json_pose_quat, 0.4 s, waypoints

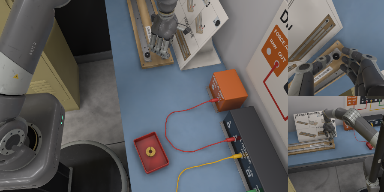R 551 452 76, 0 0 -100, -62 -78 0, 34, tips 0 -29 176, 30 25 178, 0 28 179, -30 25 178. Camera 450 -239 820, -1 52 -86, 100 -6 -5
{"arm": {"position": [0.551, 0.452, 0.076], "rotation": [0.001, -0.945, 0.328, -0.001], "gripper": 0.034, "thumb": [0.000, -0.029, 0.176], "index": [0.030, 0.025, 0.178], "middle": [0.000, 0.028, 0.179], "ring": [-0.030, 0.025, 0.178]}}

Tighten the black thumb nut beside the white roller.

{"arm": {"position": [0.552, 0.452, 0.079], "rotation": [0.001, -0.951, 0.310, -0.002], "index": [0.030, 0.027, 0.178], "middle": [0.000, 0.028, 0.178], "ring": [-0.030, 0.026, 0.178]}}
